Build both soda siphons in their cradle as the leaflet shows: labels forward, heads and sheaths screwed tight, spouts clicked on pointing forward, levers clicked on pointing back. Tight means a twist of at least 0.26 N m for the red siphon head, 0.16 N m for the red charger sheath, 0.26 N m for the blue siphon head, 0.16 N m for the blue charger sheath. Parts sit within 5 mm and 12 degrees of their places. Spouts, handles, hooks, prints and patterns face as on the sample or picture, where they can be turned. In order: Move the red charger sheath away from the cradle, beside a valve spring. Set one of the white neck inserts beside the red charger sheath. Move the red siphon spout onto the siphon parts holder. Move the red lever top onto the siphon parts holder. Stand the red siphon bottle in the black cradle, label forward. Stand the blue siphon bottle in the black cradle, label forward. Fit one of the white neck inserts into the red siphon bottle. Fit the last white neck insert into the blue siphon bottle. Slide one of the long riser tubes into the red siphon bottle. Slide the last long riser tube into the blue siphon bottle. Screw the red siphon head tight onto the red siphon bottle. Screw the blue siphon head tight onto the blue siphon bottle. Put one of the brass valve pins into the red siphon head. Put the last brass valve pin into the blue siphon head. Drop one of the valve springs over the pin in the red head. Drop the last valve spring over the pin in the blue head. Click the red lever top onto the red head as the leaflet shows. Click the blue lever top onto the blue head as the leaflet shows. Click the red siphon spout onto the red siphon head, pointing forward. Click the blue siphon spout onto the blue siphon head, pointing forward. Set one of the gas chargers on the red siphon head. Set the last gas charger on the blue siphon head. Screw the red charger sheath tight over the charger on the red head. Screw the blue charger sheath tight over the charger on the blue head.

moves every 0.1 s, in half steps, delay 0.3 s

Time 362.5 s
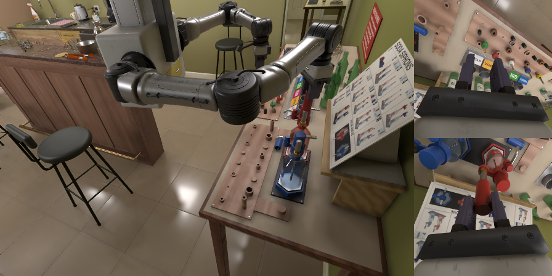C540 R574597418499600500489500599028e510565370 L551615522500600500508500600029e520567597

R501522502
R500530500
R500536500
R500538500
R500538500
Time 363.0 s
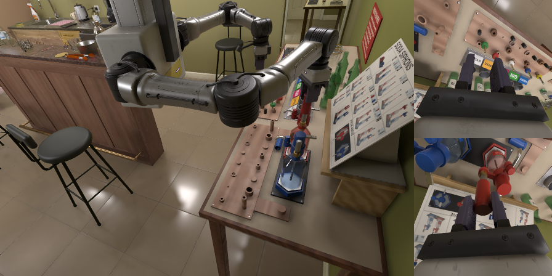C540 R573602419500600499489502599028e509568369 L551615522500600500508500600029e520567597

R500534500
R500526500
R500516500
R500508500
R500506500
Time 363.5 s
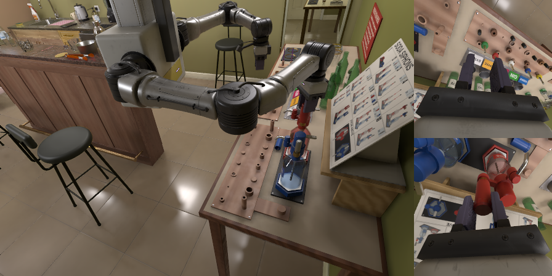C540 R573611419500600499489501599028e509572369 L551615522500600500508500600029e520567597

hold
hold
hold
hold
hold
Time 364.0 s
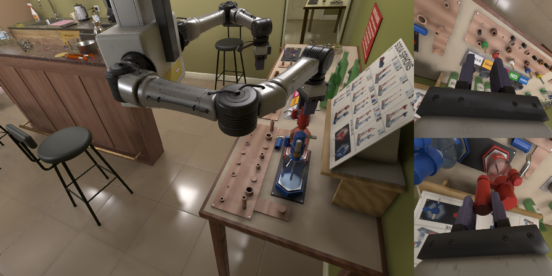C540 R573613419500600499489501599028e509573369 L551615522500600500508500600029e520567597

hold
hold
hold
R500506500500524500494
R500506500500550500500
